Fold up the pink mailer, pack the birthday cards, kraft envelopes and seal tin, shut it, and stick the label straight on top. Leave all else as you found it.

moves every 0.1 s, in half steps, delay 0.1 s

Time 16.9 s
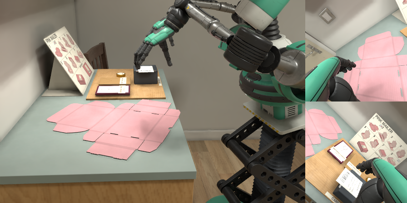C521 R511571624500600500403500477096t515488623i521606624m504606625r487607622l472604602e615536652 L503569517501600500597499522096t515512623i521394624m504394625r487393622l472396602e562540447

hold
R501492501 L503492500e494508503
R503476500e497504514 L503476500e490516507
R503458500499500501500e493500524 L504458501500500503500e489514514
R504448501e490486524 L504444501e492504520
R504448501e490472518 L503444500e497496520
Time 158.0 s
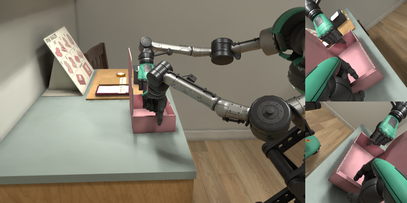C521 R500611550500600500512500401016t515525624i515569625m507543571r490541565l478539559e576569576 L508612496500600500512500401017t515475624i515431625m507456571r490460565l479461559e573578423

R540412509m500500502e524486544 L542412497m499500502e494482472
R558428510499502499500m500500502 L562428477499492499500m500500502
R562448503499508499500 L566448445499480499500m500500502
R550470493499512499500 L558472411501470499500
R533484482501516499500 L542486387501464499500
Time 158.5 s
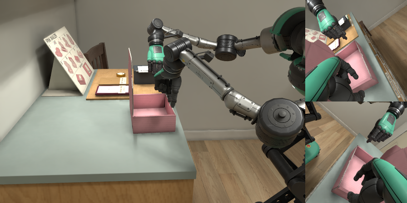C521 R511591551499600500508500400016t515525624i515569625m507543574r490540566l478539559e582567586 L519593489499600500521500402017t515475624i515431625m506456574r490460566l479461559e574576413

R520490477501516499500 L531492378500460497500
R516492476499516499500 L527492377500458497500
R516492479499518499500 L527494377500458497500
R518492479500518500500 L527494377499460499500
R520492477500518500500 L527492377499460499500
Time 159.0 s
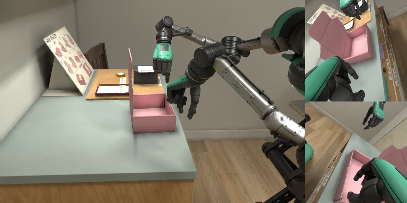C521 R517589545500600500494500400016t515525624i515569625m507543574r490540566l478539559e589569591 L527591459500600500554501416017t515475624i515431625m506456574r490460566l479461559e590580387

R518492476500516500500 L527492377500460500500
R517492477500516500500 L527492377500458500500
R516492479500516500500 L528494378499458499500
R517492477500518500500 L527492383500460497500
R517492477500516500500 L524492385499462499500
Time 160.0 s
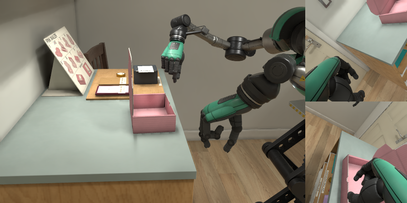C521 R525585535500600500468500405016t515525624i515569625m507543574r490540566l478539559e596570596 L539587404499600501593501463017t515475624i515431625m506456574r490460566l479461559e633560358

hold
hold
L500500500
hold
Rt500496501i499506500m499501502r500500501
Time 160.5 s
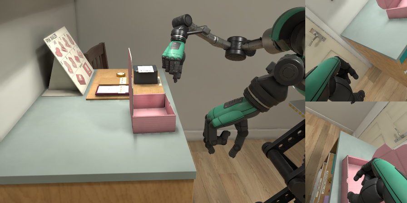C521 R525585534500600500466500406016t515525624i515569625m507543574r490540566l478539559e596570597 L540587399500600500595500469017t515475624i515431625m506456574r490460566l479461559e636565359

Rt499480502i500524499m499507516r500500509l501499503
Rt499461496i501542492m497534537r498514535l501500519
Rt500450485i504547484m496564535r496553547l496527543
Rt500460481i506532487m499574515r496579530l490568533
Rt499478486i505519489m501549498r500571502l489582500
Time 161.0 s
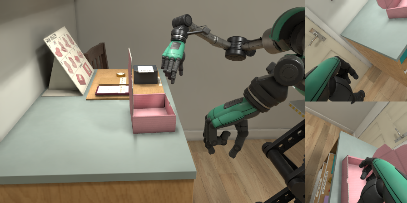C521 R525585534500600500466500406096t515478618i518617615m502592616r487573613l476552597e596570597 L540587399500600500595500469017t515475624i515431625m506456574r490460566l479461559e636565359

Rt500493493m502522494l495552484
Rt501497497m501509496r501515492l501519486
Ri500501499m500505497r500506496l502505495
Rl500504496 Lt508497501i500496501m500500502
Rl499503496 Lt532482496i500475499m499499520r500503508l500501503
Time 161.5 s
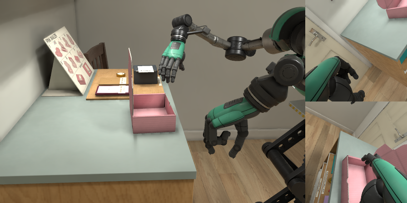C521 R525585534500600500466500406096t515464606i521630607m504630609r487630605l470623586e596570597 L540587399500600500595500469017t515475624i515431625m506456574r490460566l479461559e636565359

Lt548462483i504450490m498465548r498485541l499497522
Lt541447466i507442479m497411538r493438552l491470543
Lt512442457i509457477m499397502r493403524l483432532
Lt489456466i507480486r495419493l483423500
Lt490479483i504493494m501480488r499461482l488450482
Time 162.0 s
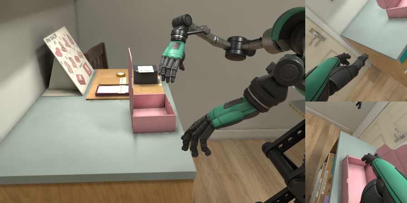C521 R525585534500600500466500406096t515463606i521630607m504630608r487631604l470623586e596570597 L540587399500600500595500469034t571419591i522367607m503374621r484400621l470429605e636565359

Lt492494497i502501501m501498498r500491493
Lt496505507i502509508m500534519r501513508l498500499
Lt491512514i503518514m501586508r504565514l503526515
Lt484518516i502523515m501601465r507596481l514569508
Lt478516511i501517510m501565439r506575446l518577470
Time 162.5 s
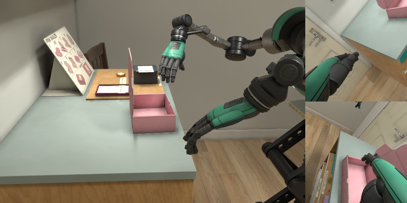C521 R525585534500600500466500406096t515463606i521630607m504630608r487631604l470623586e596570597 L540587399500600500595500469000t552407587i528374613m505420623r486409621l462398600e636565359

Lt484511505i500511505r503531444l511549453
Lt491504500l507512466
Lt498503500i500503501m500499495l503499487
Lt500503501r500499497l501499495
R500508500e501508501 L500508500m500500499e497518503
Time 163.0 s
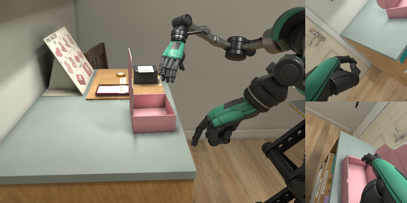C521 R525585534500600500466500406096t515463606i521630607m504630608r487631604l470623586e596570597 L540587399500600500595500469000t532420593i529390621m506460564r490463560l478463557e636565359

R500524500499502499500e499530499 L500524500t500501501e493546507
R500544500e494556497 L499542501e489572511
R499554499e492568494 L497554500e489584511
R497556500e492568497 L497556500e490584513
R500550500e493562499 L500550500500500500500e489578511
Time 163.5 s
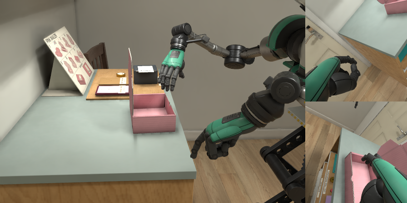C521 R525595534501600500465500406096t515463606i521630607m504630608r487631604l470623586e596580596 L540597399500600500595500469000t532422595i529390621m506460564r490462558l478462555e634578361

R503540500e492558500 L503540500e487572510
R503524500e486552500 L503524500e484564507
R503506500e487532499 Le487540504
L501498499
L501494499
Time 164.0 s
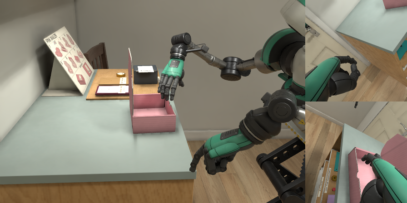C521 R525602534501600500465500406096t515463606i521630607m504630608r487631604l470623586e593594596 L540604399500600500595500469000t532422595i529390621m506460564r490462558l478462555e631595363

R503502500500498500500 L503500500500500500500
hold
R499502499500500500500
B500496502
R500500500 B500488505
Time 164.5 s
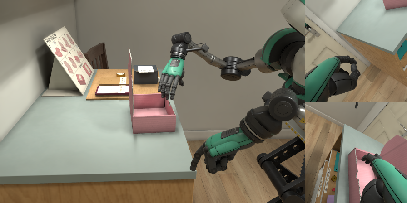C521 R525602534500600500465500406096t515463606i521630607m504630608r487631604l470623585e593593596 L540603399500600500595500469000t532422595i529390621m506460564r490462558l478462555e631595363

B501478509
B501468512
B502460516
B502453519
B502447522
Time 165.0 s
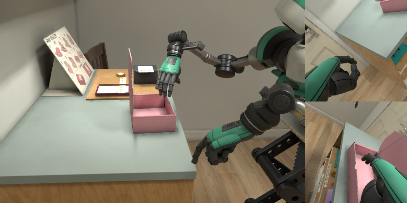C521 R522601544500600500469500405096t515463606i521630607m504630608r487631604l470624585e589593606 L543603410500600500596500473000t532422595i529390621m506460564r490462558l478462555e634595375

B502441524
B503437525
B503434526
B503433527
B503432528
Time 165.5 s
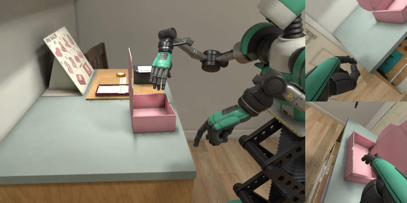C521 R515602564500600500478500403096t515463606i521630607m504630608r487631604l470624585e576593631 L547603432500600500598500481000t532422595i529390621m506460564r490462558l478462555e641595405

B503433528
B503436526
B503440524
B503444522
B502450521
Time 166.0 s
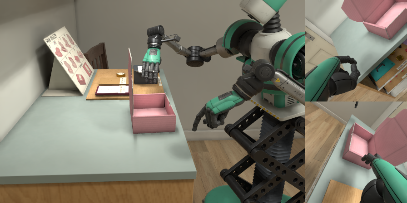C521 R504602584500600500487500401096t515463606i521630607m504630608r487631604l470624585e559593657 L549603456500600500600500491000t532422595i529390621m506460564r490462558l478462555e645595438

B502458518
B501466514
B501474510
B500483507
B500492503
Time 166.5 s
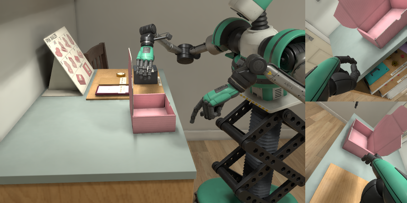C521 R498602595500600500492500400096t515463606i521630607m504630608r487631604l469624585e547593672 L549603470500600500600500496000t532422595i529390621m506460564r490462558l478462555e646595458

hold
hold
hold
hold
hold
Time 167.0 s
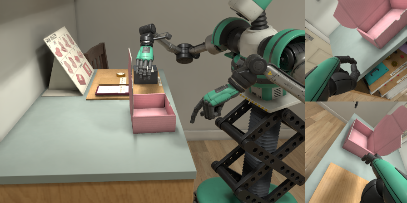C521 R498602595500600500492500400096t515463606i521630607m504630608r487631604l469624584e546593674 L549604470500600500600500496000t532422595i529390621m506460564r490462558l478462555e646595460

R460490500500496500500t500505505i500495505m500495505r500495505l502495506
R421482497500492500500t500511509i500489509m500489509r500489509l502490510
R398478494500490500500t500511509i500487510m500488510r500487510l502490510
R398480494500492500500t500509506i500493505m500494504r500494504l501496504
R401476497500492503500t500506503i500495503m500495503r500495504l500497502
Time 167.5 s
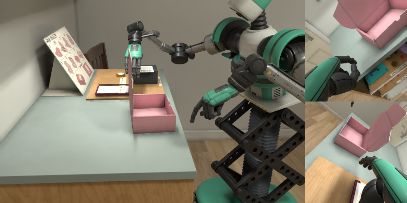C521 R482598595501600500498500400096t515474615i521618617m504619618r487619614l472615595e538591665 L549604470500600500600500496000t532422595i529390621m506460564r490462558l478462555e646595460

R401476497500490503500t500499500i500498501m500499500r500497502
R401478497500490503500t500494496i500498501m500498501r500498501l500499501
R407480497500492503500t500499500i500499501m500498502r500499500
R439486499t500504502i500501500m500501500
R475492500501498501500t500505502i500499501m500500499
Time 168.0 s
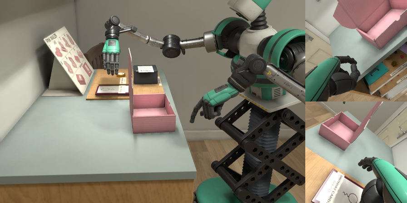C521 R458593594501600499506499400096t515474616i521615619m504616620r487616616l472613596e526577645 L549604470500600500600500496000t532422595i529390621m506460564r490462558l478462555e646595460

Rt500500499i500499500m500499500
Rt500501500m500501500
R500504500t500503502i500498501m500500501
R501538499t500508504i500496502m500498501
R501576499t500499500i500501500m500498501
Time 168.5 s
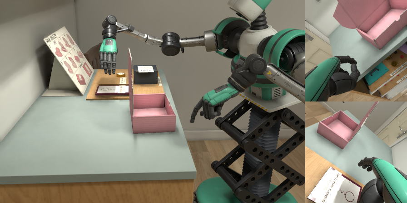C521 R456593594500600500506500400096t515480618i521613620m504617620r487616616l472613596e525574642 L549603470500600500600500496000t532422595i529390621m506460564r490462558l478462555e646595460

R500600500t500498499i500502499
R500598500
R500578500
R501554501499498501500
R501528501
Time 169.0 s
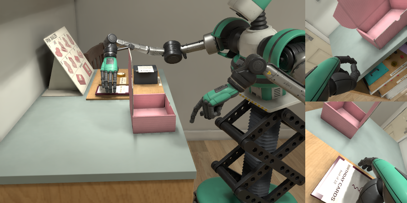C521 R456614594501600500506500400096t515479618i521614619m504615620r487616616l472613596e527585644 L549604470500600500600500496000t532422595i529390621m506460564r490462558l478462555e646595460

hold
hold
Rt500503501i500498501m500498501r500499501l500498501
Rt500508505i500493505m500493505r500493504l500493505
Rt500512506i500489506m500488505r500489505l500490507
Rt500512504i500496502m500488503r500489504l500490506
